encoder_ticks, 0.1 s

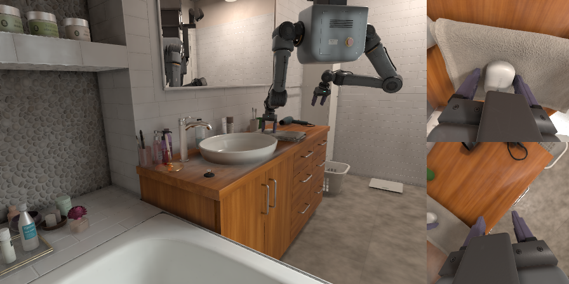R joints -19 35 -30 140 -6 -86 50, 310 -171 392, 43 0 -90, 1 -100 1, 60. L joints -8 8 -21 98 13 -94 -41, 341 187 210, -9 10 -99, -76 -65 0, 76. Torso joints 581. Base. Camera -1266 916 544, 95 -19 -23, -20 -98 -3
1831,2444,1709,3645,1982,1064,2614,60,1953,2138,1807,3159,2201,982,1581,76,581,0,0,2048

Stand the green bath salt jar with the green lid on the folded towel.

1832,2445,1708,3645,1982,1064,2616,60,1944,2125,1852,3163,2044,983,1693,76,581,0,0,2048
